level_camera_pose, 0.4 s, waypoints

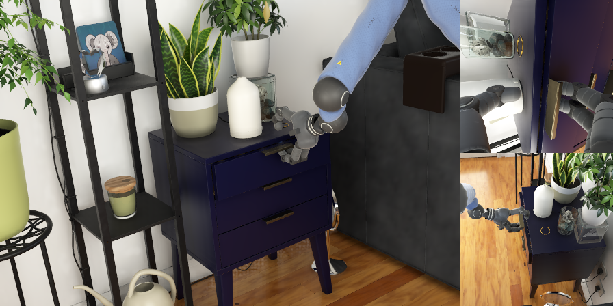R 104 589 1746, -50 42 76, 22 91 -36, 51, tips 0 -36 159, 15 38 162, -15 38 162. Camera 1225, -3 34 94, 100 9 0
R526647686450542576522591464051t500500500i500500500m500500500

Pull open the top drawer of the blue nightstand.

R534647675452548573526587459036i500491495m500491495
